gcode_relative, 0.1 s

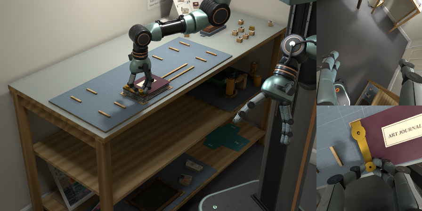R 458 -264 61, 0 0 -100, -98 -18 0, 13, tips 0 -15 144, 12 15 146, -12 14 146. L 380 409 282, 55 31 -77, 80 -44 40, 126, tips 0 75 145, 12 -74 147, -12 -74 147. Base. Camera 1074 1240 1008, -36 -77 -53, -91 41 1

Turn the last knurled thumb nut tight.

T1 G91 G1 X0.0 Y0.0 Z0.0 A0.0 B0.0 C-0.3 S0.0
